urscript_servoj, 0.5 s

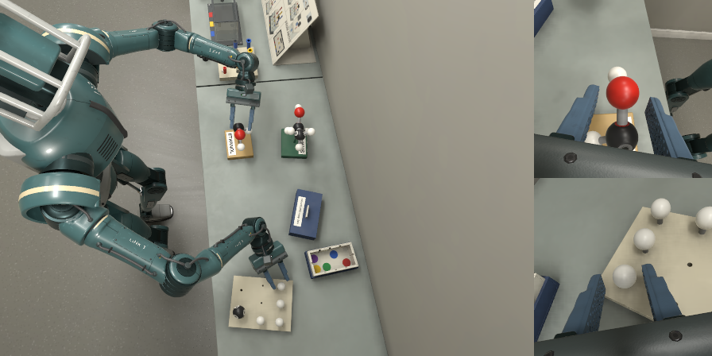R joints 72 37 -111 72 32 -81 -54, 564 -416 63, 32 -74 -59, -92 -40 0, 40. L joints 55 36 -55 79 -72 80 -73, 494 94 188, -19 -75 -64, -97 24 0, 50. Torso joints 468. Base. Camera 430 -539 1292, 11 36 -93, 99 -13 6
servoj([1.2546, 0.6510, -1.9337, 1.2575, 0.5666, -1.4180, -0.9340]) # right
rq_move(162) # right
servoj([0.9571, 0.6206, -0.9583, 1.3704, -1.2611, 1.3887, -1.2809]) # left
rq_move(139) # left
set_torso([0.468])
set_base([0.000, 0.000, 0.0000])

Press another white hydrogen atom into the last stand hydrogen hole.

servoj([1.2098, 0.6287, -1.9339, 1.1354, 0.5541, -1.3206, -0.9545]) # right
servoj([0.9274, 0.5827, -0.9818, 1.3714, -1.2950, 1.3360, -1.2776]) # left
set_base([0.000, 0.000, -0.0001])
